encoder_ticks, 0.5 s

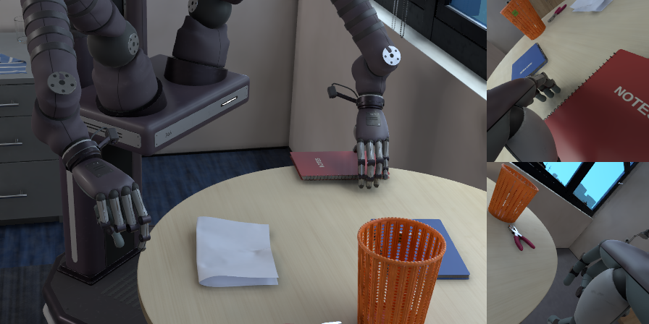R joints 79 21 30 92 57 22 -100, 489 -659 871, 33 -7 -94, 92 -20 34, 29, tips 15 10 140, 15 73 140, 6 35 80, -9 32 70, -22 32 63. L joints -27 51 -30 96 68 35 -109, 588 63 742, 1 -1 -100, -50 86 -1, 114, tips 18 48 118, 21 -134 123, 4 -134 123, -13 -134 119, -31 -132 102. Torso joints 448. Camera 1252 -1554 1589, -47 77 -43, 84 54 4
2946,2285,2395,3099,2700,2298,910,29,15,10,140,15,73,140,6,35,80,-9,32,70,-22,32,63,1742,2624,1709,3136,2818,2444,807,114,18,48,118,21,-134,123,4,-134,123,-13,-134,119,-31,-132,102,448

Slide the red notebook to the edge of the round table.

2947,2287,2395,3099,2701,2298,908,29,15,10,140,15,73,140,6,35,80,-9,32,70,-22,32,63,1729,2603,1696,3143,2825,2458,805,114,19,49,119,21,-134,123,4,-134,123,-13,-133,120,-31,-134,100,448
